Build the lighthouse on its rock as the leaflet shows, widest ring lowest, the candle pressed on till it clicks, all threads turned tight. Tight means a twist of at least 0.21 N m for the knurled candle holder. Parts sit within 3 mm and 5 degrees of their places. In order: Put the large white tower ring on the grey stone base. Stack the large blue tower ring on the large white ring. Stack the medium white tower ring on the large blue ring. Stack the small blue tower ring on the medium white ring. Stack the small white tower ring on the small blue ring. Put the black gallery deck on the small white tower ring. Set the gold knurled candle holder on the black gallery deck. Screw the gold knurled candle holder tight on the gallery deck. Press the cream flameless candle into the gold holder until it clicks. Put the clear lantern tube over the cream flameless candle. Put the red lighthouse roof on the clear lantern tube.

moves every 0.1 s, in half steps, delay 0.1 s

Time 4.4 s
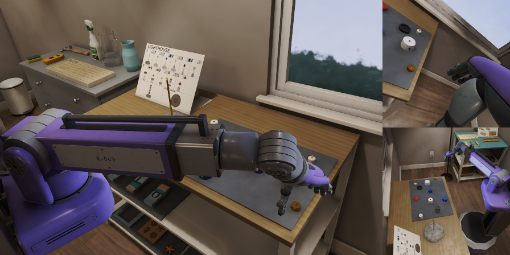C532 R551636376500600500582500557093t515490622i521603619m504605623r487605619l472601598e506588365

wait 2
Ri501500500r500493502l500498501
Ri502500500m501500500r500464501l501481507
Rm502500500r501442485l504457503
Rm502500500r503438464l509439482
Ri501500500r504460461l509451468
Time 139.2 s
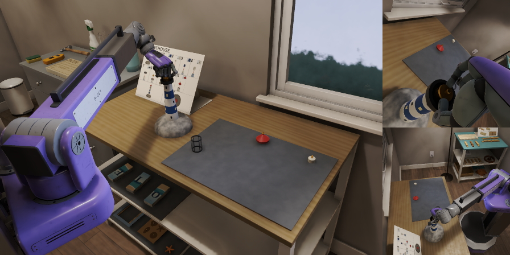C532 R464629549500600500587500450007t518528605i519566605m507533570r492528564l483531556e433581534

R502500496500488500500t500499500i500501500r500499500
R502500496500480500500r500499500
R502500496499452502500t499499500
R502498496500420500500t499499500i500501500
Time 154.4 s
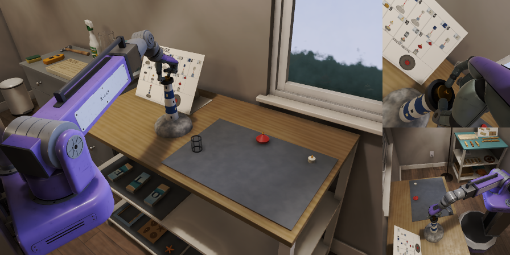C532 R465628549500600500569500573006t518528606i521564604m507533570r492528564l483531557e442581502

R498504499498556499500t504518489i499486494
R498504499498558499500
R498504499498558499500
R499504497500556500500i502487495
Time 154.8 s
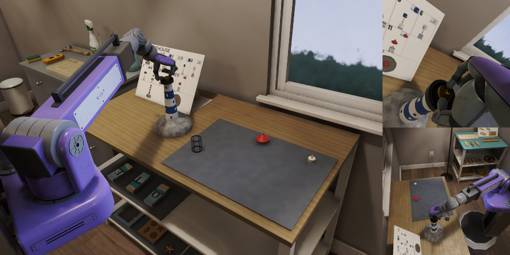C532 R465628549500600501592500539006t519528606i518565604m507533570r492528564l483531557e435581509

R499504497499556502500
R499504497499558502500
R499504497497558501500
R499504497497558501500
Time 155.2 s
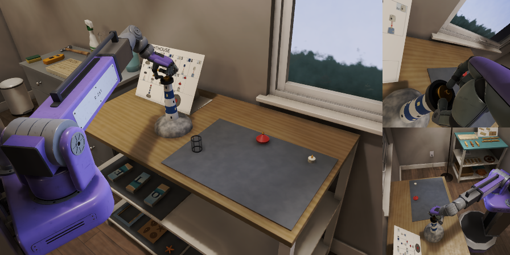C532 R465628549500600501600500500006t518528606i518565605m507533570r492528564l483531557e431581519

R499504497499554502500
R499504497500542500500
R499504497499530502500
R499504497499522502500
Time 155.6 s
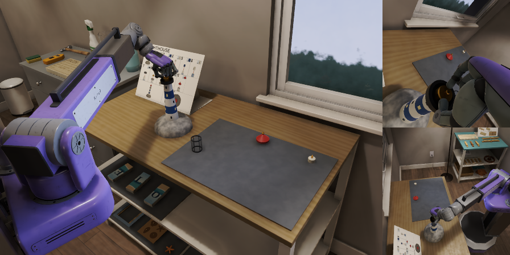C532 R464628549501600500594499467006t517528606i518565605m507533570r492528564l483531557e431581529

R499504497499520502500t505518487
R500504496499520502500
R499504497501520503500
R501504498502514501500
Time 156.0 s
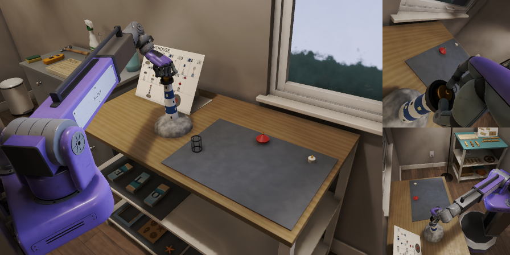C532 R464628549501600500588499453006t517528606i518565604m507533570r492528564l483531557e433581534

hold
hold
R501498498500500500500
Ri502488496
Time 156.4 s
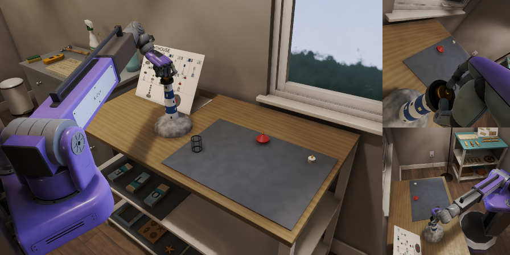C532 R464628549501600500588499452005t517529606i518565605m507533570r492528564l483531557e432581534

hold
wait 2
R502502496501498503500t503511493i501492498r500500499
R502504496501494503500t500502499i500499500r500500499
R504504497501490503500t500499500i500501500r499500500l499500500
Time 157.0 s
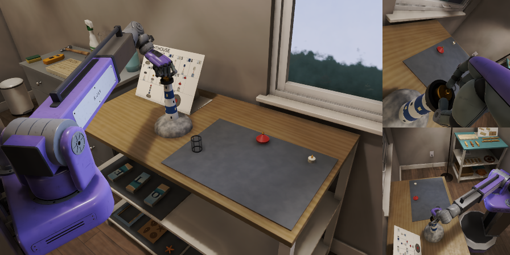C532 R464628549501600499589499454005t518529606i518565605m507533570r492528564l483531557e432581534

R504504497501482503500r499500500l500500499
R504504497501452503500t500499500i500502501r500500499l501500500
R504504497501422503500t500499500i500502501r501500500l501500500
R502502496500406500500t499496500i499505501
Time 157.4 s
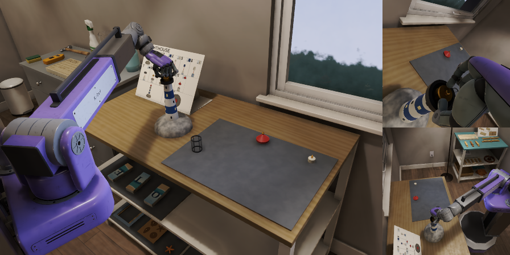C532 R465629549500600500598500478008t518527606i518567605m507533570r492528564l483531556e432581525

R502500496501402498500t498493501i499507500m500501507r500501506l500500506
R502498496503400499500t498494499i498507500m500502509l500500509
R504498497502400501500t499498498i499503499m500502509l500500510
R503498499502402501500t500501498m499502508r499502507l500500504
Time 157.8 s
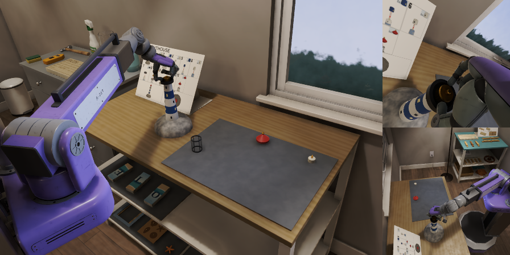C532 R465629549500600499592500539017t517521606i517573606m507533575r492529569l483531561e434582511

R503498499504402502500i500498500m499502507r499502507l500500502
R503498499504402502500m500501506l500501502
R503496499502400501500m500501504l500501506
R502498501502400501500
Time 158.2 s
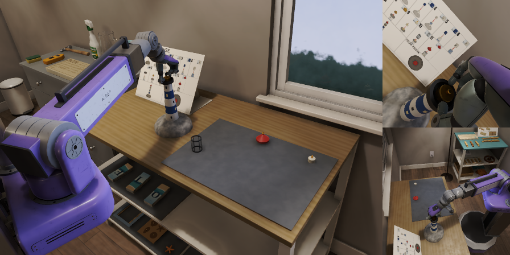C532 R465629549500600499535501594017t517522604i517573605m506536585r491531577l482531566e451582499

R502498501504402502500r500500501
R502498501504402502500
R500498500501406503500
R500496500501440503500
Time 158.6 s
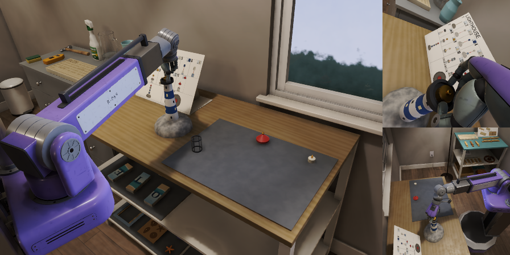C532 R465629550501600500465500594017t517522604i517573605m506536586r491531579l482532570e467581505

R501496498501478503500
hold
hold
Rt500502500i500498500
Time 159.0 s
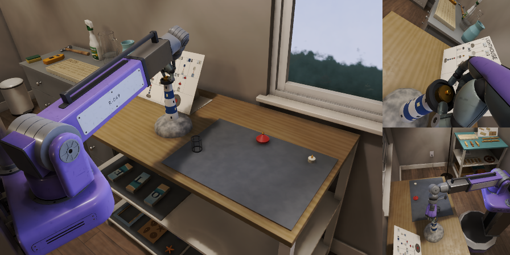C532 R465629550500600500449500586017t517522604i517573605m506536586r491531579l482532570e470581506

Rt501505500i501495500
Ri501495500
Ri501495500
Rt500502499i500495499
Rt500498499i500499499
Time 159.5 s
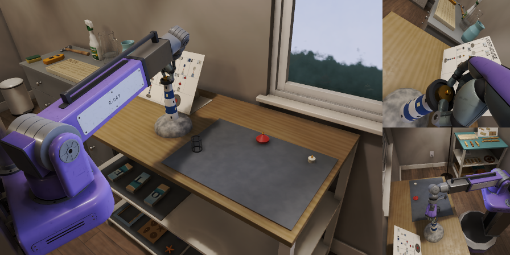C532 R465629550500600500449500586010t517526604i518567606m506536586r491531579l482532570e470581506

Rt500505498i501493497m500500499r500499497l500500499
Rt501512495i503487493m500498496r500499496l501499497
Rt501517494i503483490l502499496
Ri503484491m500498496r500499496l502500496
Rt502519491i503484492m500498496r500499496l502500496
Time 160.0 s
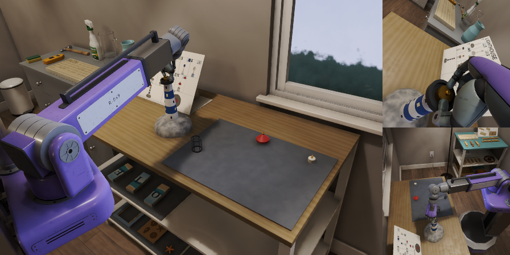C532 R465628550500600500449500586007t517527605i518564603m506534582r492530575l483531566e470581506

Rm500499496r500499496l501499496
Rm500499496r500499496l501499496
Rm500499496r500499496l500499496
R501504498500506500500m500499496r500499496
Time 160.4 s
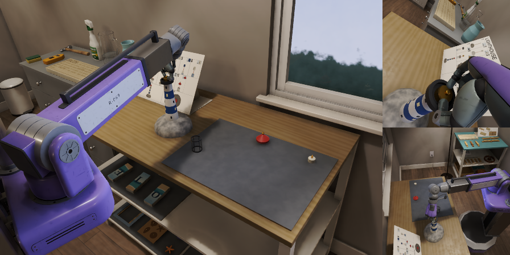C532 R465628550500600500449500586006t517528605i518565604m506533578r492529571l484530561e470581506

R499504497500512500500m501499496r500499496l500500498
R499504497500520500500m501499496r500499496l500501498
R501504498500526500500
R501504498500530500500t504518490m500500497r500500496
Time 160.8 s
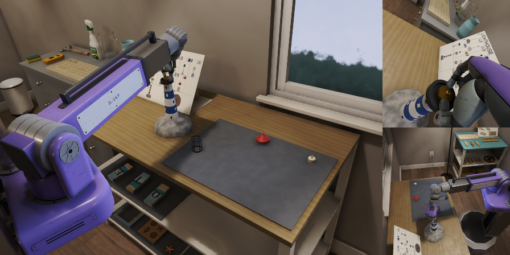C532 R465628550500600500460500592005t515528605i519565604m507531573r492528567l483530558e467581504

R501504498500532500500
R501504498500534500500
R503504499500534500500t507518489m500501498r500501497l501500500
R503504499500526500500
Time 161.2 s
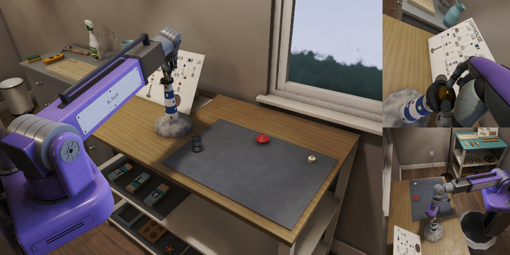C532 R465628550500600500482500598005t513528605i519565604m507532571r492528565l483531557e462581501

R503504499501518498500
R503504499501514498500
R501500498499496502500
R503500499499492502500t509518489i502484492
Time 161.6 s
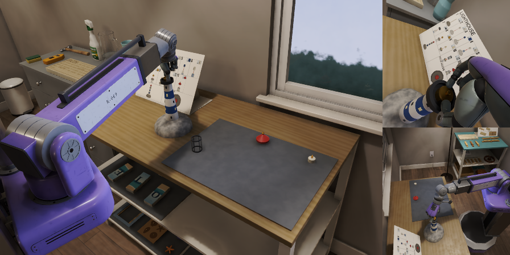C532 R465628550500600501487499599005t513528605i519565605m507532570r492529564l483531557e460581500

hold
hold
R496500498
R496500498t504513494i499489495r500500499
R496502498498496499500t501503499i499497499
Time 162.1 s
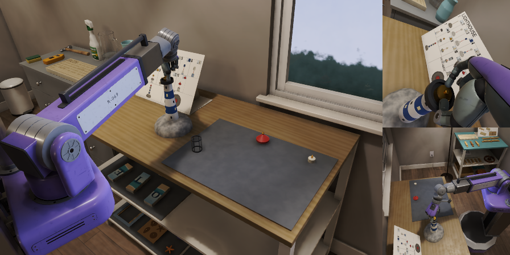C532 R466628550499600501486499599005t516528606i522564605m507532570r492529564l483531557e461581500

R498502499498492499500t500499500i500501500r499500500l499500500
R498502499498490499500r499500500l499500500
R498502499500478500500t500498499i500502500r500500499l501500500
R498502499500450500500t500498500i500502501r501500500l501500500
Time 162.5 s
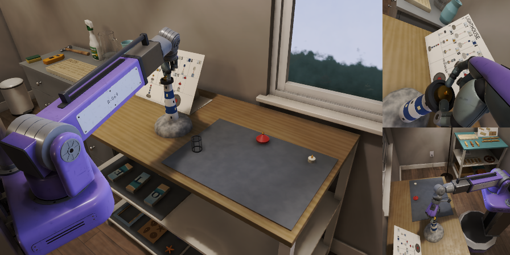C532 R465628550500600500479500598007t516527606i522565604m507532570r492529565l482531556e462581501

R501500498500438500500t500495501i501504501
R503500499500458500500t500494501i499508501m500501507r500500503l500500502
Rt500496499i497506500m499501511r499499506l500500508
Rt501499498m499502512r499501509l500500507
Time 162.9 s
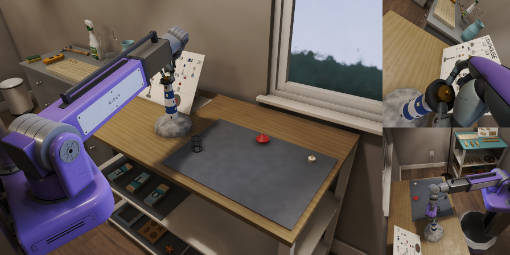C532 R465629550501600500449500586015t516522606i521571606m507533573r493529566l483531557e469581506

Rt501501499i497500500m499503510l499501509
R499496497t501502499i498497500m500503508r499503507l499502509
Rt501505499i499495500m500502505
Ri500495500
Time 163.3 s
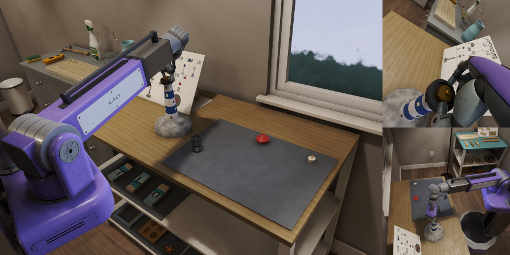C532 R465629550500600500449500586015t517523604i517571605m506536586r491531577l482532569e470581507

Rt500504500i500495500
Rt500503500i500495499
Ri500495499
Rt500502499i501495498m500500499r500500499l501500500
Rt501509496i502489494m500498496r500499496l501500497
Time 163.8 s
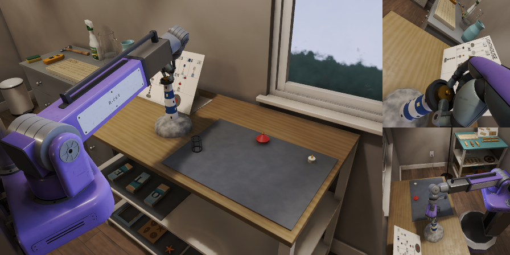C532 R465628550500600500449500586010t517526604i518566605m506536587r491531578l482532570e470581507

Rt501516493i503484490l502499496
Ri503484491m500498496r500499496
Rt502519491i504483491m500498496r500499496l502499496
Rm500498496r500499496l501499496
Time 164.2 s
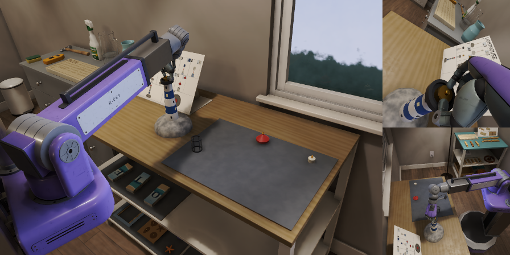C532 R465628550500600500449500586007t517527605i518564604m506534582r491530575l483531565e470581507

Rm500499496r500499496
Rm500499496r500499496l501499496
Rm500499496r500499496
R499502497m500499496r500499496l501500497
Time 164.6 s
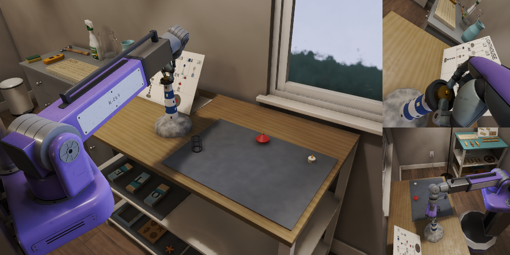C532 R465628550500600500449500586006t517528605i518564604m507533578r492529571l484530561e470581507

R499504497500506500500t502519490m500499496r500499496
R499504497500514500500
R499504497500522500500t502518490m500500497r500500496l500501499
R499504497500528500500
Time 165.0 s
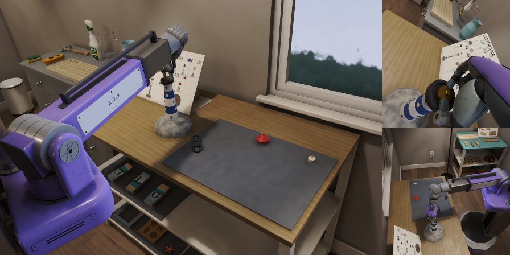C532 R465628550500600500457500590005t516528605i518565605m507531573r492528567l484530558e468581505

R501504498500530500500
R501504498500528500500i503483491m500501498r500500497
R501504498501522498500
R498506499500514500500t506519489
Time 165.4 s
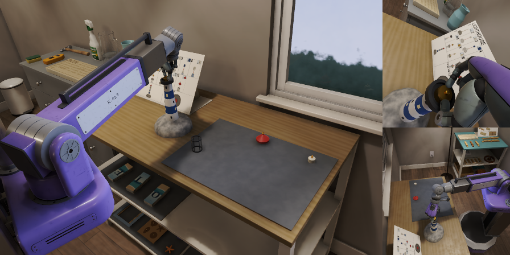C532 R466628550500600500473500596005t515528605i524564605m507532571r492528565l483531557e465581503

R495506497500510500500
R495506497500510500500
R495506497501510498500
R495506497501510498500t506519488i492485491r500501498
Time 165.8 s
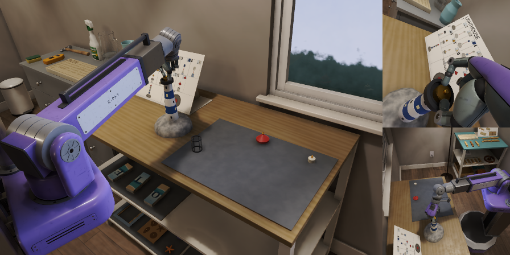C532 R466628550500600500482500598004t515529605i529562604m507533570r492528565l483531557e463581502

R494506499498518499500
R496506500498526499500t508518488i493483490
R502508501500530500500
R504500502500496500500t510518487i498483491
